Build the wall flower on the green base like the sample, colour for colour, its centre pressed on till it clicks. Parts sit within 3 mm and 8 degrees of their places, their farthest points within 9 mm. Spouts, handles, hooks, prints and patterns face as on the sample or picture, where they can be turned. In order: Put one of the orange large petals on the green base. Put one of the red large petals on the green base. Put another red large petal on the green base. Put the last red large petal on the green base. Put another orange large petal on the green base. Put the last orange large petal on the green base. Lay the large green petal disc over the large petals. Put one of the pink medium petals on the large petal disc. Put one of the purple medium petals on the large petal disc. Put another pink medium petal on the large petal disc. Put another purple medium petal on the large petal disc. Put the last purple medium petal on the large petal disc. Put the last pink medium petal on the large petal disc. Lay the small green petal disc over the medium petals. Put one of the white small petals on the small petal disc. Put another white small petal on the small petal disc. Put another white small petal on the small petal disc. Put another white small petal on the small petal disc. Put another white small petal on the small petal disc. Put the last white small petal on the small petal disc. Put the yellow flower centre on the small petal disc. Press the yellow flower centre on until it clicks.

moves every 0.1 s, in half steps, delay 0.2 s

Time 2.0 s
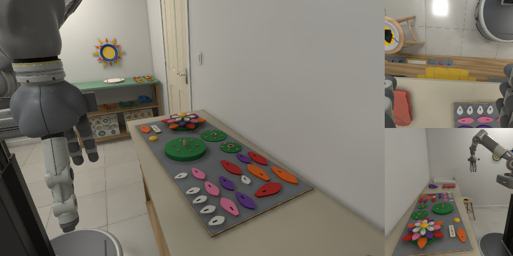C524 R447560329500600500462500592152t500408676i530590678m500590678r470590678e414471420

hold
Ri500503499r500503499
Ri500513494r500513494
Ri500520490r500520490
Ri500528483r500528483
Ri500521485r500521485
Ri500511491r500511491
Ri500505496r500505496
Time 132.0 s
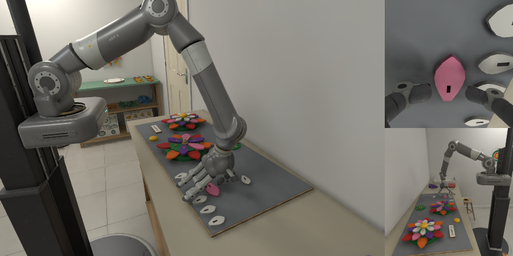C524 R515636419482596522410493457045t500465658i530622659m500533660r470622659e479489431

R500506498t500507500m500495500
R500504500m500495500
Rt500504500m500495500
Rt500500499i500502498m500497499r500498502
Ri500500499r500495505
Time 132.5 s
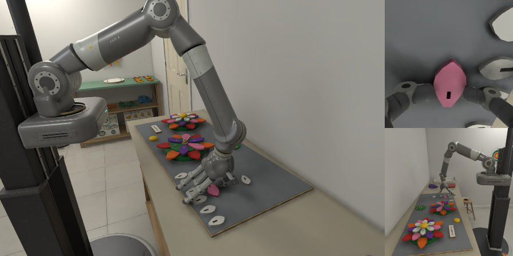C524 R515638419482596522410493457036t500470658i530621660m500530661r470624657e480490431

Ri500499500m500498498r500493506
Rt500501500m500497499r500496504
Ri500502498
R500498500i500503497r500498501
R500492500
R498482502500502500500
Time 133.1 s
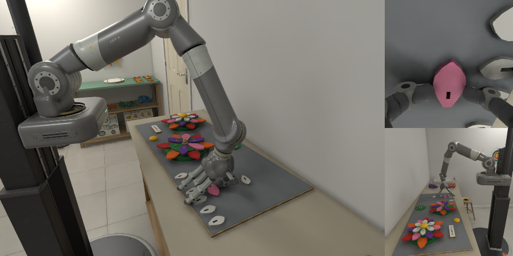C524 R515638419482596522410493457037t500469658i530615666m500529660r470618663e480490431

R495470508500506500500t500502499r500498502
R487460517500512500500
R477452536500522500500
R466450555500532500500r500499500
R454452576500544500500r500501499
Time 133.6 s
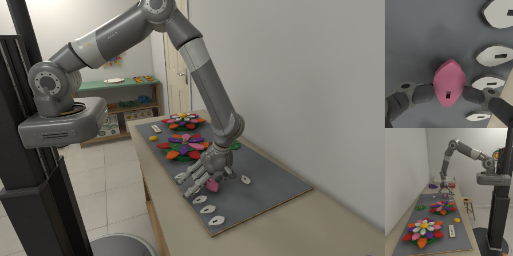C524 R512629423485596524406493467037t500469658i530613666m500529660r470615665e475481434

R443456591500554500500r500501499
R436466602502562500500r500499500
R436480604502564500500
R442492595502556500500e452460524
R447500587502550500500e463472513
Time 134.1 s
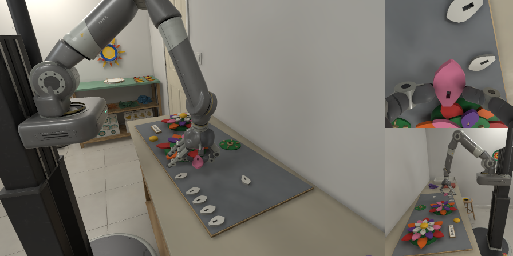C524 R499620446498596529401494513037t500469658i530613666m500529660r470614665e458464446

R452504576502548500500
R456508572500544500500e470492545
R460510568500540500500e467498559
R460510568502538500500e461502565
R458510568502540500500e454506576
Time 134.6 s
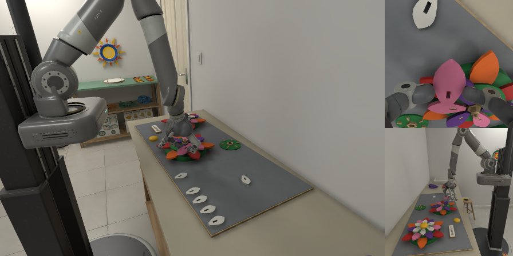C524 R484621470513596526420495560037t500469658i530613666m500529660r470613665e448460456

R458512570500542500500
R461514565500540498500
R466514555500534498500
R479512538500522498500
R490510521500512500500
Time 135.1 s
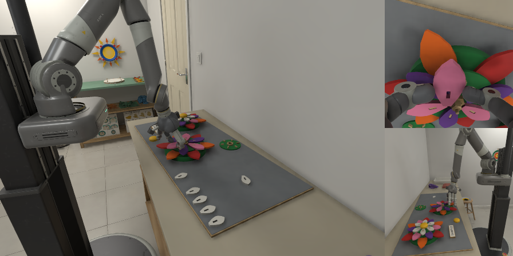C524 R474624488522596520447495585037t500469658i530613666m500529660r470613665e434462477

R497504508
hold
R500500500
hold
hold
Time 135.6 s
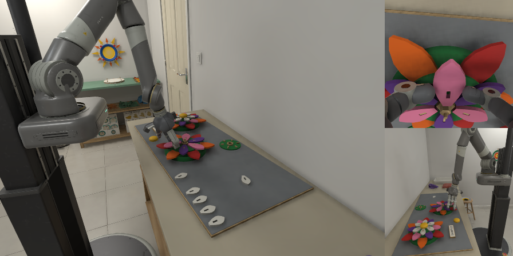C524 R472626490523596518452495587037t500469658i530613666m500529660r470613665e432464481

R500502500
R500504500
R500506500500502500500
R500506500
R502506498
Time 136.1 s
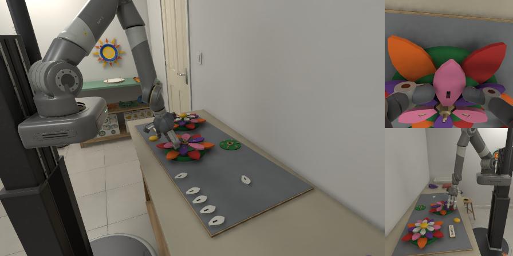C524 R472627491523596518452495588037t500469658i530613666m500529660r470613665e432465481

R502504496
R502502498
R502502500
R500504502
R500506500
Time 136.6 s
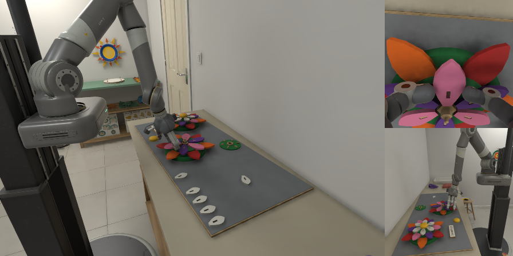C524 R473628490523596518452495588037t500469658i530613666m500529660r470613665e432466482

R500506500
R500506500
R500504500
hold
hold
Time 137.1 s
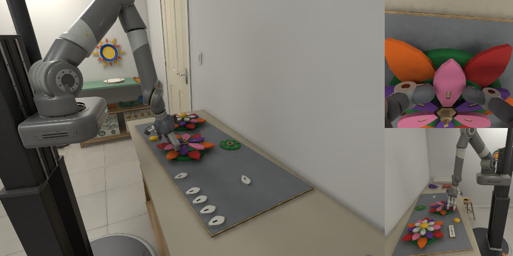C524 R473629490523596518452495588036t500469658i530613666m500529660r470613665e433467484

Rt500501500i500504497m500498499r500501500
Ri500501499m500499500r500501500
Rt500499500i500501500m500501500r500499500
R500500500t500497500m500503500
Rt500496500i500501499m500504500
Rt500496500i500503498m500504500r500503498
Ri500507495r500506496
Ri500508493r500506496
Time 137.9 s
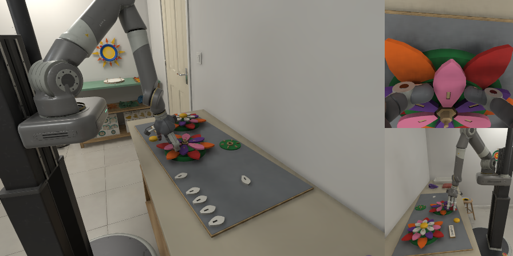C524 R473629490523596518452495588044t500466658i530615665m500533660r470614664e433467484

Ri500507494r500506496
Ri500505496r500505496
R500498500r500505496
R500492500i500504496
R500488500500498500500
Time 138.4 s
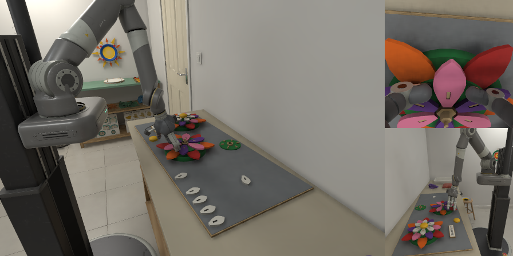C524 R473629490523596518452495588046t500465658i530622659m500534660r470622659e433467483

R504488498500494500500
R508490499500488500500t500503500m500495500
R516488501500476500500
R524484502500466500500t500505500m500495500
R528482504500462500500t500503500i500499501m500498499r500499501
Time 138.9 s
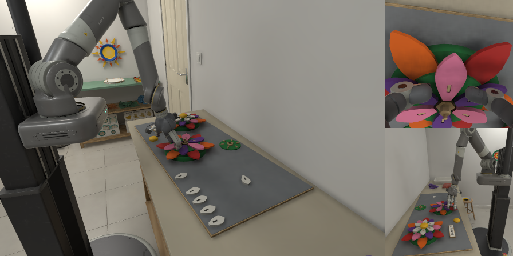C524 R474626491521596520443495582041t500466658i530624657m500530660r470624657e435464478

R528484504500460502500t500503500i500495504m500499499r500495504
R526486504500460502500t500500499i500500501m500498500r500500501
R526488502502466500500i500497502m500498500r500498502
R522490502502472500500t500499500i500503498m500500501r500503498e539498439
R518490502500474502500t500501500i500499501m500498499r500499501e527500458
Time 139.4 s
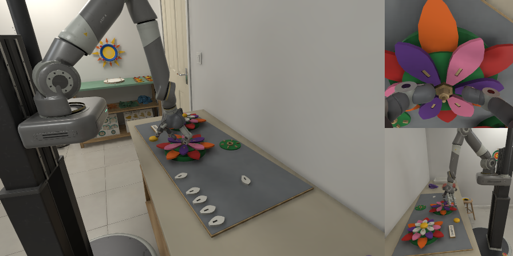C524 R482621492512596527416495554035t500469657i530622659m500527660r470622659e448461460

R522490502500472500500t500502501i500502498m500501500r500502498e507502489
R524492502500466500500m500501500e492506521
R533490507500452500500i500505496m500501500e489512541
R541490509500438500500i500505496e503520534
R547494506498432500500
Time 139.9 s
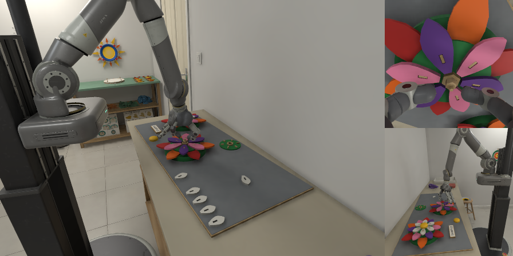C524 R488619493503596529404495526034t500471658i530620661m500527660r470624657e449462460

R548498502498432500500i500503497
R549500506500432500500
R547500508500434500500
R547500508500434500500
R547500508500432500500
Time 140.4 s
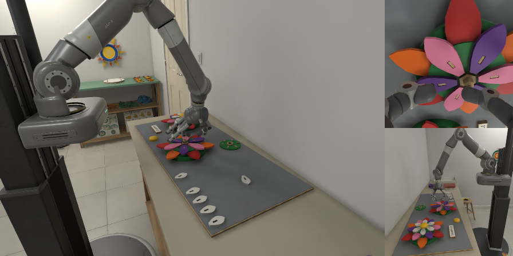C524 R501618495485596524408495462033t500471658i530625657m500527660r470625657e457471463

R547500508500432500500
R547502508500434498500
R547504510500434498500
R547504510500434500500
R545508510500434500500
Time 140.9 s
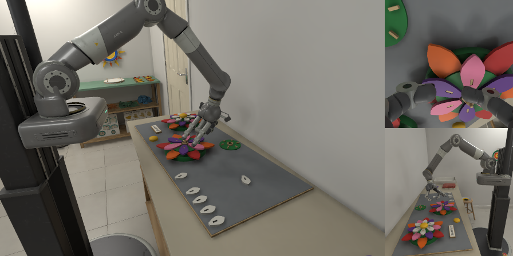C524 R515618497473596508456495410033t500471658i530625657m500527660r470625657e465484466

R545512510500434498500
R545516508500434498500
R545518508500434500500
R545520510500432500500
R543520510502432500500
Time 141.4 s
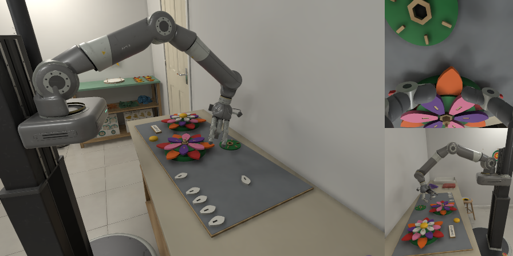C524 R527622499473596491512494401033t500471658i530625657m500527660r470625657e472500470

R543522508502434498500
R543522508500434498500
R543522508500434500500
R541522509500436500500
R535520505502444498500
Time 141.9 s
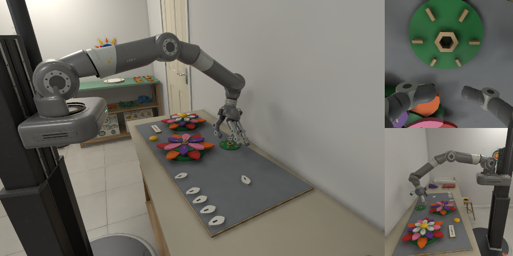C524 R539628501483596477570495429033t500471658i530625657m500527660r470625657e474517474

R529516506502454498500
R522512504500468498500
R514512503500478498500
R508508501
R502504500500498500500
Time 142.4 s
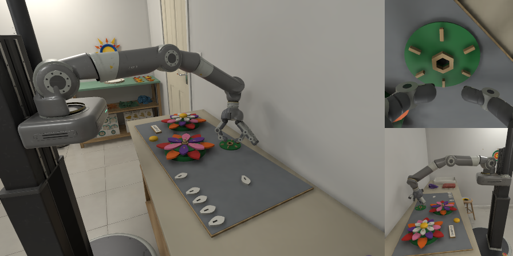C524 R547632502494596472592495461033t500471658i530625657m500527660r470625657e474524475

hold
hold
hold
R500492500502500500500
R500484502504498498500
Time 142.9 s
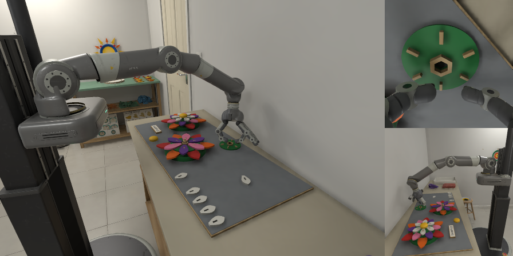C524 R547633502494596472592495462033t500471658i530625657m500527660r470625657e474525475

R501482508512500495500
R499486516522500494500
R500500520527500492500
R498512524529500490500e511448459
R498514520523500492500e511466463
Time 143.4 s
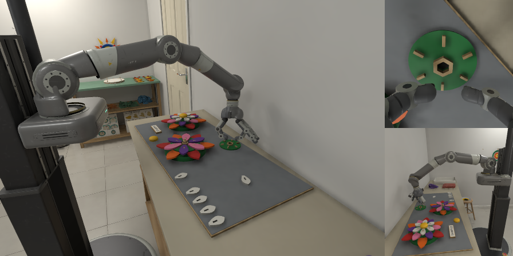C524 R547631506500599489592496462033t500471658i530625657m500527660r470625657e475512471

R499510512516500495500e506482479
R501506506508500497500
R500502502
hold
hold
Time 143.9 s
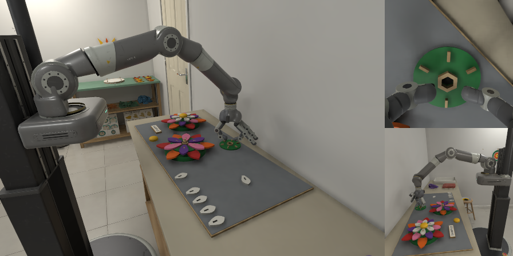C524 R547633509503600498592496462033t500471658i530625657m500527660r470625657e476507466

R500510500
R498518500
R498520500
R500516500
R500512500
R500510500t500504500m500496501
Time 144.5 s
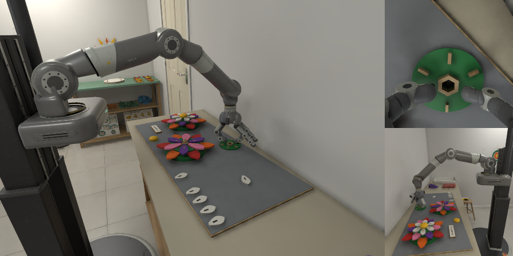C524 R547636509503600499592496462033t500471658i530625657m500527660r470625657e477510466

R500506500t500505500
Rm500495500
Rt500504500m500494500
Rt500499499m500498499
Rt500500498i500496504m500496498r500496504
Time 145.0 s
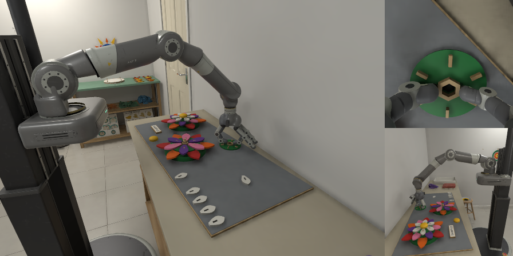C524 R547638509503600499592496462026t500475658i530625657m500524660r470625657e477511466

Ri500493506r500493506
Rt500503499i500493506m500496499r500493506
Ri500492506r500492506
R500498500i500492506r500492506
R498490498i500492506m500496499r500492506
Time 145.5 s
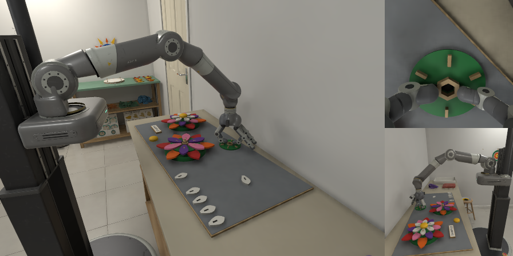C524 R547638509503600499592496462024t500474657i530617663m500521660r470617663e477511466

R494478497t500503499i500492505r500492505
R482460496m500495498
R463448493500502500500
R443438491500506500500i500496502r500496502
R427436486500508500500
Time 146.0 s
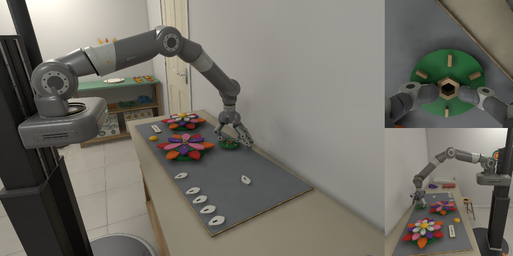C524 R544632508504600499592496462023t500475658i530607670m500521660r470607670e474501465

R408442484500508502500
R392454479500508502500
R382472480498510502500
R382490478498510502500
R390506479498510502500
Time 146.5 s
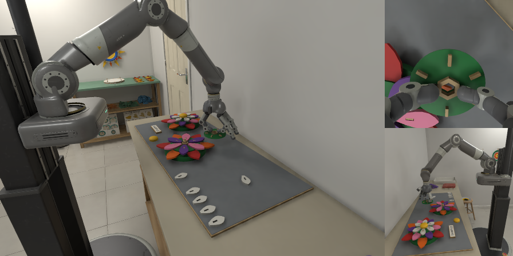C524 R516616503504600499589496454023t500475658i530604672m500521660r470604672e460475463

R400512480498510502500
R418514485500508502500
R437514489500504502500
R457512494498502502500
R476508496500502500500
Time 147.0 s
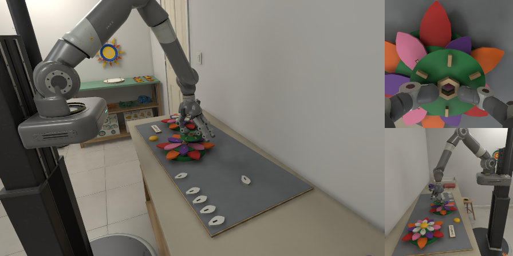C524 R492619499504600499585496447023t500475658i530604672m500521660r470604672e450466466

R488506499
R498508498
R502510498498500502500e512508499
R502508500
R500504500
